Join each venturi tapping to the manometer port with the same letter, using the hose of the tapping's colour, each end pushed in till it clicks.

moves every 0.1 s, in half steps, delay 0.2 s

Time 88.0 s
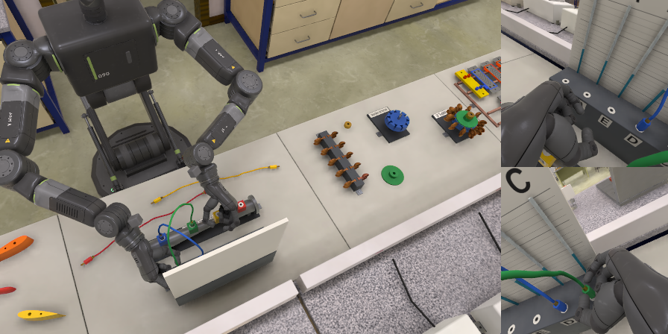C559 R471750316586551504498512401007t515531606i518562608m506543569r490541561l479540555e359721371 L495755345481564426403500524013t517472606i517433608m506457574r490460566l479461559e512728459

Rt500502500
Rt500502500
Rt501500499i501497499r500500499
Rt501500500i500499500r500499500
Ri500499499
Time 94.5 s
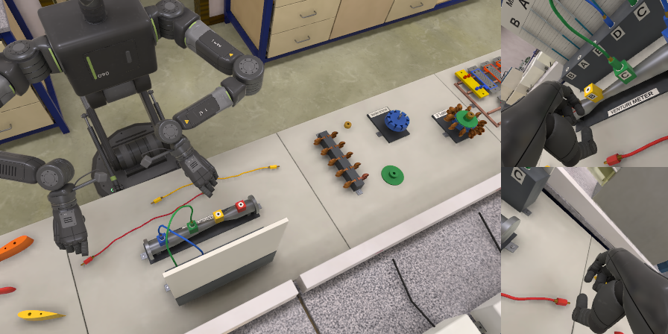C559 R401757334491598484538488408010t517529606i518565608m506543574r490540566l479539560e318700377 L483759380529596498441519578009t518471606i518436608m506457574r490460566l479461560e513708453

R457526522487488538500 L485520522527518475500
R465526519487488538500 L487520518526518477500
R470526517485488537500 L488520516526516477500
R478528514487490532500 L490524513523514480500
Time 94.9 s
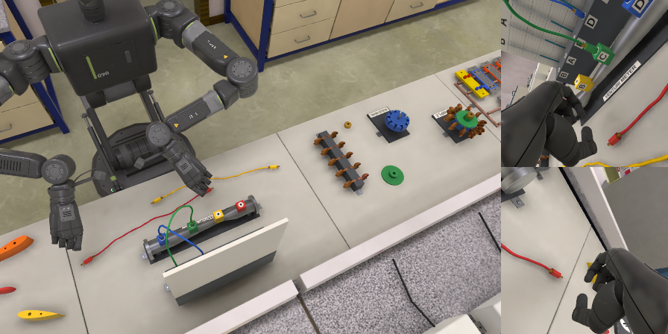C559 R390762338468591473548491413010t517529606i518565608m506543574r490540566l479539560e316700378 L480762385545589511453513587009t518471606i518436608m506457574r490460566l479461560e509706449

R483528512490492526500 L493524510519510482500
R492518507495496515500 L497516507511506490500
hold
R501498503
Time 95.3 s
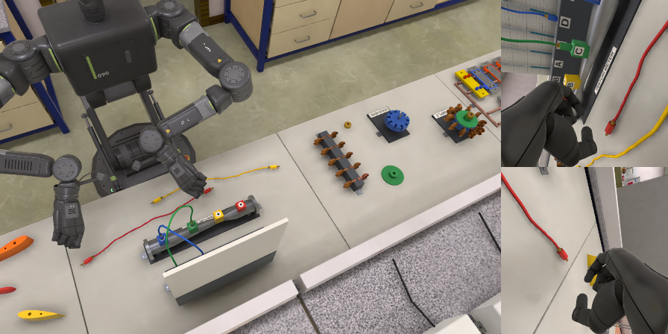C559 R384768340451579463556496417010t517529606i518565608m506543574r490540566l479539560e320703376 L479767388559578520464504593009t518471606i518436608m506457574r490460566l479461560e504707444

hold
hold
B501497505
B505487519
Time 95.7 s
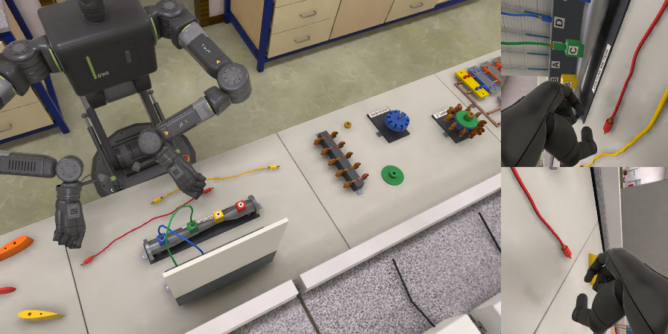C559 R384768340450578462556497417010t517529606i518565608m506543574r490540566l479539560e320703376 L479767388560577520464504593009t518471606i518436608m506457574r490460566l479461560e504707444

L500500500 B509476537
B512469547
R495502496500500500500 B511470545
B508478531
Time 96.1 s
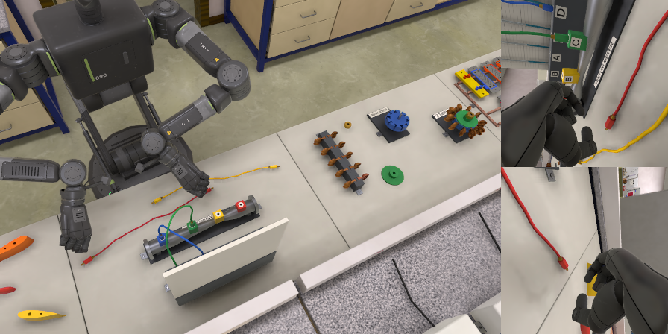C559 R391768335452578459562496422010t517529606i518565608m506543574r490540566l479539560e323703369 L482768389558578524458504591009t518471606i518436608m506457574r490460566l479461560e503707446

hold
hold
hold
hold
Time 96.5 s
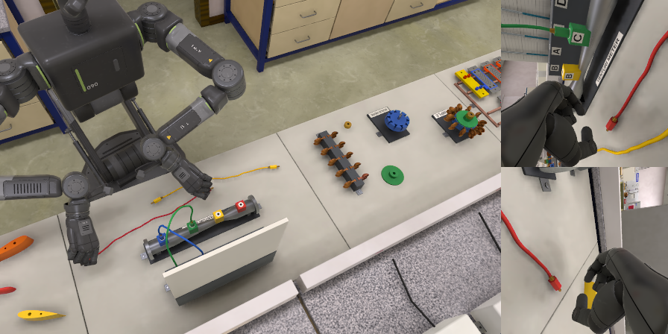C559 R396769328456578456567497426010t517529606i518565608m506543574r490540566l479539560e328703355 L483768388557577528451503587009t518471606i518436608m506457574r490460566l479461560e500707448

hold
hold
hold
hold
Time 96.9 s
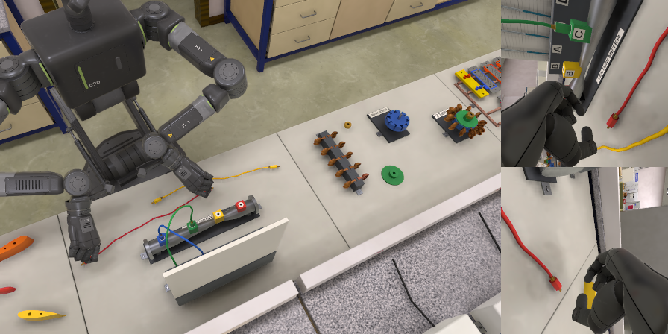C559 R396768329455578456567496426010t517529606i518565608m506543574r490540566l479539560e328703355 L484768389557577528452504587009t518471606i518436608m506457574r490460566l479461560e501707448

hold
hold
hold
R501512503 L503512504
R504526502 L505528504500498500500
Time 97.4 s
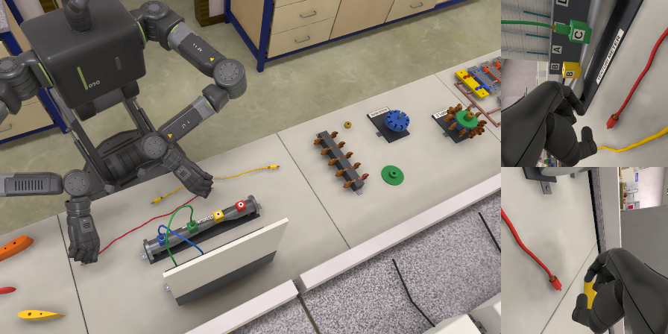C559 R396768329456578456567496426010t517529606i518565608m506543574r490540566l479539560e328703355 L484768389557577528451504587009t518471606i518436608m506457574r490460566l479461560e500707448

R505536503500498500500 L506540507
R505536503 L505538504499496502500
R503534504 L505536504
R503532504 L503532504
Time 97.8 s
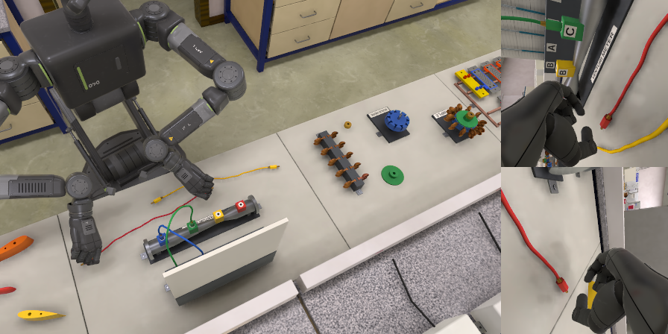C559 R397772329456578455568496426010t517529606i518565608m506543574r490540566l479539560e329705355 L484772390556577529451504587009t518471606i518436608m506457574r490460566l479461560e500710448

R501528503 L501528503
R501524503 L501522503
R501518503 L499516502
R501512503 L499514502
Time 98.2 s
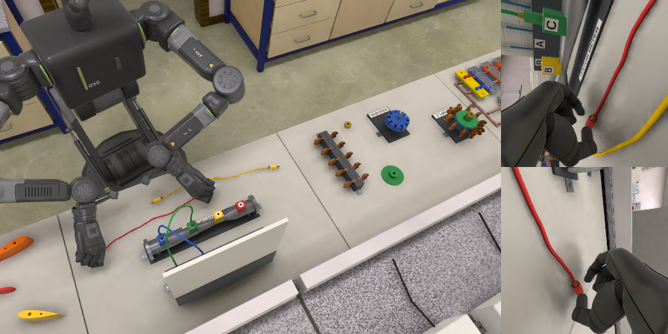C559 R398779329456578455568496427010t517529606i518565608m506543574r490540566l479539560e331708355 L485779390555578530449503586009t518471606i518436608m506457574r490460566l479461560e500714448

hold
R499502502 L501502503t500500501
hold
Rt501502501i500497500 Lt501498501i500502500
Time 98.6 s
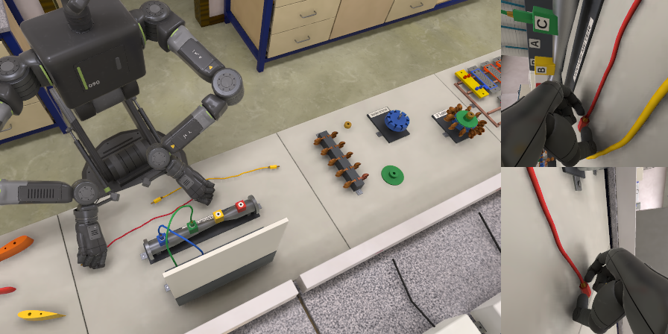C559 R398782329456578455568496427010t517530606i518565608m506543574r490540566l479539560e332709355 L485782390555578529450504586009t517471606i518436608m506457574r490460566l479461560e499716448

Rt501505500i500495500 Lt501496500i500505500
hold
Ri501495500 Lt501496500i501505500
Ri501495500 Li501505501
Rt501499500i501497499r500500499 Lt501500499i501502499
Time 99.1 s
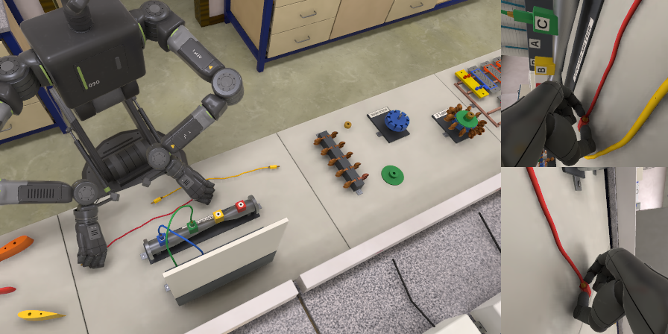C559 R398782329456578455568496427004t517533606i518561608m506543574r490540566l479539560e332709355 L485782390555578529450504586005t517468606i518439607m506457574r490460566l479461560e499716448

Rt501506496i501492495m500500497r500500497l500501498 Lt501494497i501507496m500500498r500500498l500500498
Rt502513493i503487492l501500497 Lt502488493i502512492m500500497r500500497
Rt502514492i503487492m500500497r500500497l501500497 Lt502486493i503514492m500500497l501500497
Rt502515493i501486493m500500497r500500497l501500497 Lt502485492i503515492m500500497r500500497
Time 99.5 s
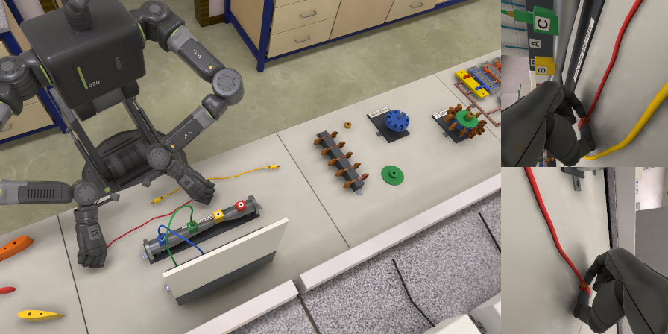C559 R398782328456578455568496427003t517534605i519559607m506543573r490540565l479539558e332709355 L485782390555578529450504586002t517466605i518441607m506457573r490460565l479461559e499716448

Rm500500497r500500497 Lt502485493m500500497r500500497l501499497
Rm500500497r500500497l500500498 Lm500500497
Rt504515491m500500497r500500497l500500498 Lm500500497r499500497l500500498
Lm500500497l500500498
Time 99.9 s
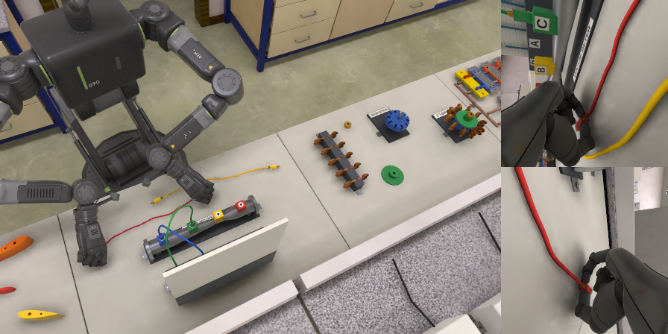C559 R398782329457578455568495427001t516535605i522558606m506543569r490540561l479539555e332709355 L484782390555578529450504586001t517465605i519442607m506457570r491460562l479461556e499716448

Rm500500497r500501498l500501498 Lm500500497r500499497l500500498
hold
Lt502485492m500499497r500499498l500499498
Rm500501498r499501498l500501499
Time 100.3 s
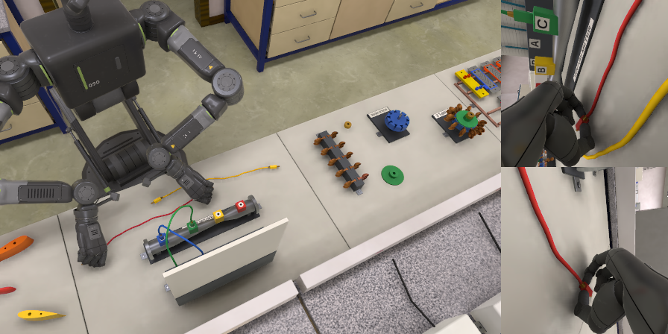C559 R398782329457578455568496427001t518535605i520558606m506543565r490540558l479540553e332709355 L484782390555578529450504586001t517465605i519442607m507457566r490459558l479460553e499716448

R499498502 L501498503e499492497
R499486502 L501486503m500499499r500499499l500499499
R500472504m500501499r500502499l500501499 L501472503498500499500
R505454509500502496500t502512493i500489495 L502454505495498502500t502488494i502512494
R508444515501506487500t501508496i499493498 L504446506489494506500t501493496i501508496m500500499r499499499
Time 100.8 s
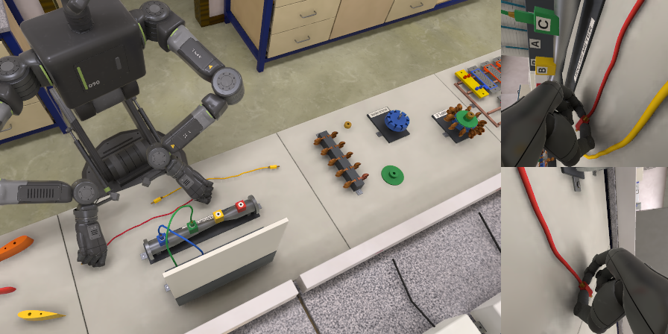C559 R398781329456578455568496427002t518535605i520558607m506544563r490541556l478541551e332709355 L485781390555578529450503586002t517465606i519442607m507455563r490458556l478458551e499715448

R509442518504512478500t501506497i500495499 L507446508480488510500t501494497i501506497
R509446519506514468500 L509452509472484513500
R510450520508516464500i501495498 L511456510468482516500m500500501e528488535
R510454520506516463500 L512458508467484518500e529490538
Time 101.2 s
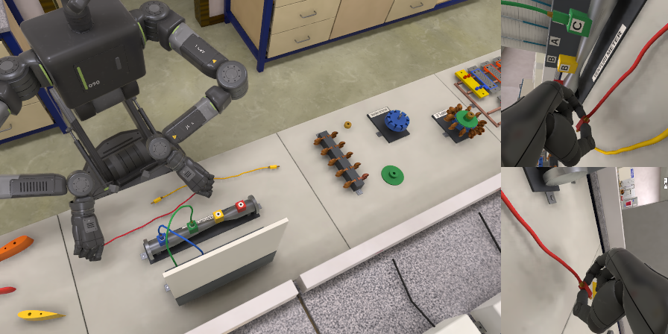C559 R399771331462583459564491423003t519534606i518558608m506545562r490543556l478542551e329706355 L485772390550583524445509583002t518466606i518442607m507455562r490457556l478458551e502711451

R512456521506516463500 L514462509467484518500e526494539
R513460524506516463500 L517466510466482515500
R515460525508518464500 L517468510466482515500
R517464525508518464500 L517472510468484516500
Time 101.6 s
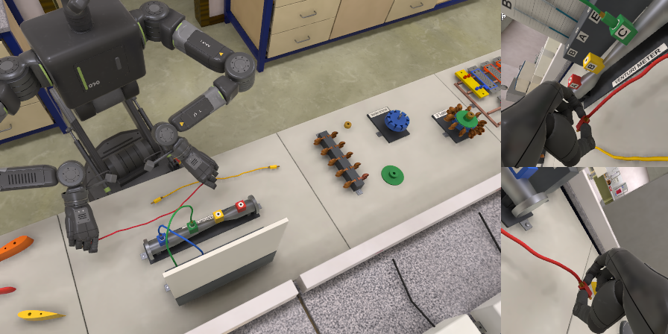C559 R402763335481592466551480417003t519534606i518558608m506545562r490543556l478542551e324705357 L487764391538592510434519573002t518466606i518442607m506455563r490457556l478458551e508709458

R518466524506516463500 L520474509468484516500
R519468526506516463500 L520476509468484516500
R520468527506516463500 L520476509467482518500
R521470525508516464500 L520478509467484518500e516506543
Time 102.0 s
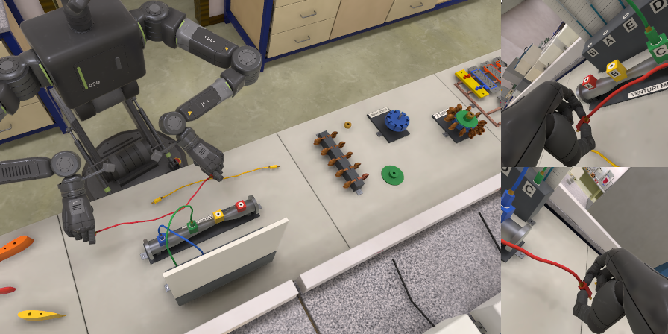C559 R406757340501596471535473410003t519534606i518558608m506545562r490543556l478542551e321704358 L490759392527596493424526560002t518466606i518442607m506455563r490457556l478458551e512711467

R523472526506516463500 L523480508466484515500
R523474526506516463500 L523482508466484515500
R525478527506516463500 L521484507468482516500
R527478523508516464500 L522486506467482518500
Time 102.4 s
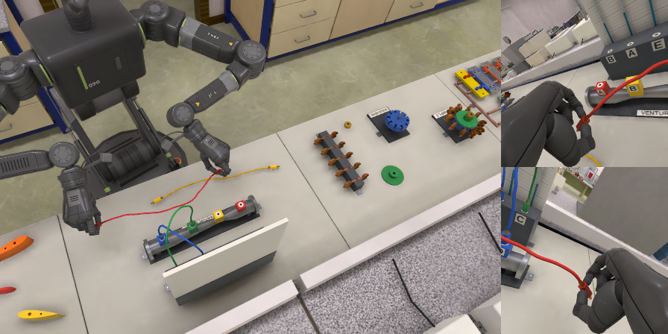C559 R411751345522594474518470406003t519534606i518558608m506545562r490543556l478542551e321705358 L494755392518595474415529544002t518466606i518442607m506455563r490457556l478458551e516712475

R527480523508516464500e520510494 L521488503466484515500
R529482522506516463500t499507496e526508492 L520490505466484515500
R529484522506516463500 L520490505468484516500
R530486521506516463500 L519492502467484518500e504514530
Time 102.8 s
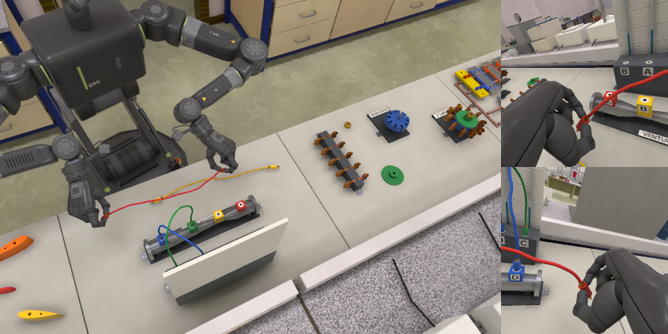C559 R417747349542588475500473404003t519534606i518558608m506545562r490543556l478542551e323707357 L498753392512589455408527528002t518466606i518442607m506455563r490457556l478458551e517716483

R533488520506518463500e537516491 L519494502467482518500e501516527
R535490519506518463500e548488487 L515496500466482515500e500520520
R536492517508516464500e559448483 L515496500466484515500
R535494514508516464500e567426485 L514498498468484516500
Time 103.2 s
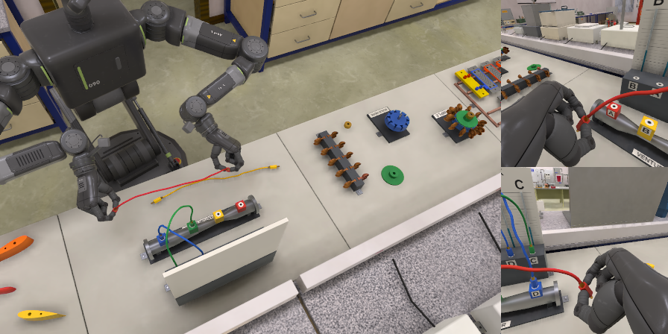C559 R424744353559576473483479404003t518534606i518558608m506545562r490543556l478542551e330710355 L502751392508578438403520512002t518466606i518442607m506455563r490457556l478458551e518719489

R538494513506516463500e579426491 L516498494467484518500
R544498514506518463500e591440494 L517496488467482518500
R553508518508516464500e604460500 L516498481468484516500
R564518523506514468500e612488506 L516494470472486513500
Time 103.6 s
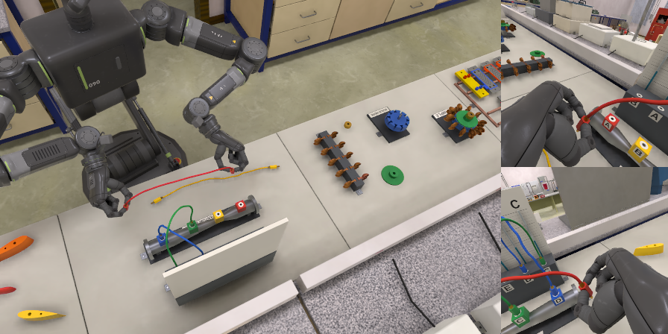C559 R433743355573561469469489406003t518534606i518558608m506545562r490543556l478542551e342699353 L505750390508563423400509497002t518466606i518442607m506455563r490457556l478458551e517723492

R572528529506510478500e619502515 L518492462481490509500
R573534534e615508523 L517490455
R568538534502502496500e604502524 L514492456497498501500
R562538533e595504529 L510494456
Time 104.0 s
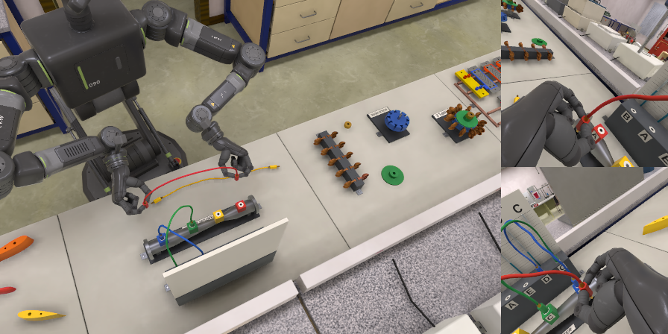C559 R446747360580548464459500409003t518534606i518558608m506545562r490543556l478542551e364695353 L509749383510551414401500488002t518466606i518442607m506455563r490457556l478458551e516727490

R553538529e576510527 L507496461
R545538526e570510530 L503500464
R538536522e561510531 L502504468
R535534521e550514525 L502508472
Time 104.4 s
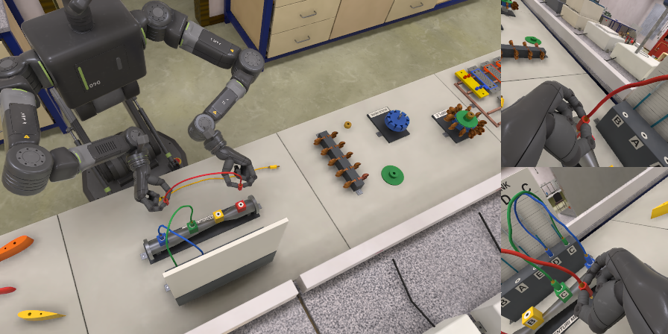C559 R458755365581547464459500409003t518534606i518558608m506545562r490543556l478542551e383696359 L511749375510550414401499488002t518466606i518442607m506455563r490457556l478458551e514728484

R527532517 L502510477
R522528515 L499514482
R515522511 L498516486
R509518509 L500518491e489522495
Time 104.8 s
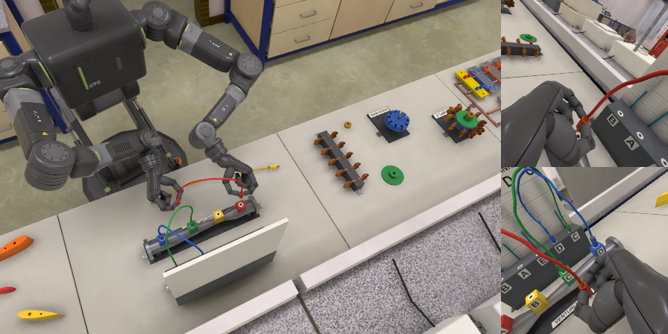C559 R465762369581547464459500409003t518534606i518558608m506545562r490543556l478542551e393699364 L512751369510551414401499488002t518466606i518442607m506455563r490457556l478458551e513728479

R504514506 L498518495e487528499
R501510503 L497514496e488524501
L498506499
hold
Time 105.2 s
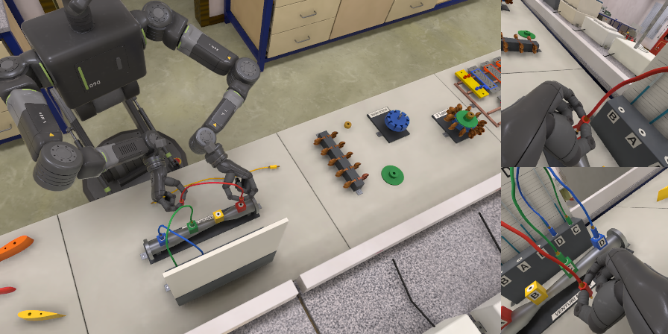C559 R467766370581547464459500409003t518534606i518558608m506545562r490543556l478542551e396702365 L512755368510550414401499488002t518466606i518442607m506455563r490457556l478458551e511732478

hold
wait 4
R495498497 L496496498
Lt500493496i501506498
hold
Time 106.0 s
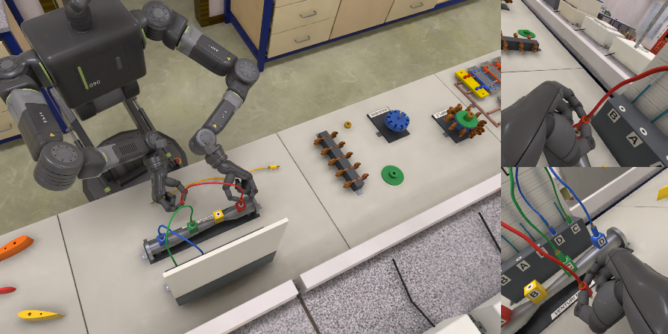C559 R467766370581547464459500409003t518534606i518558608m506545562r490543556l478542551e396703366 L512755367510550414401500488002t518466606i518442607m506455563r490457556l478458551e510734478

hold
hold
hold
L496498503499500502500
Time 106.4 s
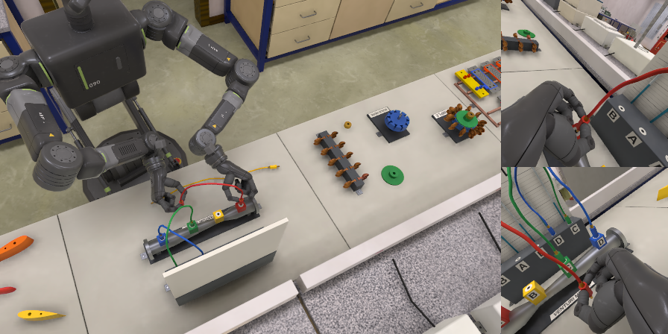C559 R467766370581547464459500409003t518534606i518558608m506545562r490543556l478542551e396703365 L512755367510550414401500488002t517466606i518442608m506455563r490457556l478458551e510734477

L498498504499498502500
L498502504499498502500
L499504502
L498506499
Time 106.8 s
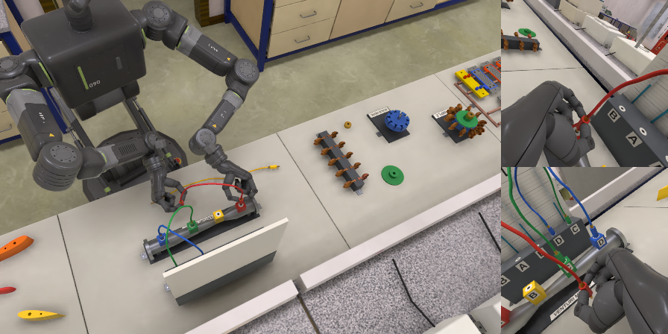C559 R467766370581547464459500409003t518534606i518558608m506545562r490543556l478542551e396703365 L512755368511550414401499487002t517466606i518442608m506455563r490457556l478458551e510734478

L498506499
L497506501
L497508501
Lt500492496i501508496
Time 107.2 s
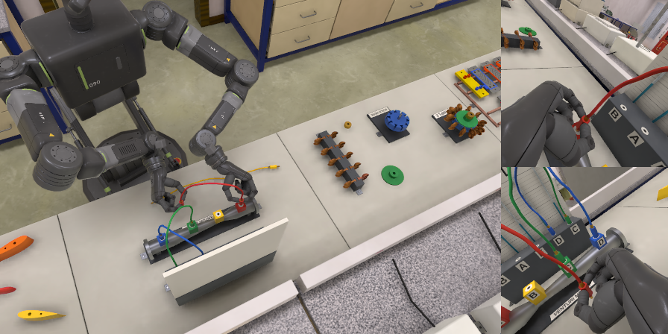C559 R467766370581547464459500409003t518534606i518558608m506545562r490543556l478542551e396703365 L512757367511550414401498487002t517466606i518442608m506455563r490457556l478458551e510734478

Lt501490495i502510495
Lt501488494i503511494
Lt501487493i503513493
Lt501485492i501514492
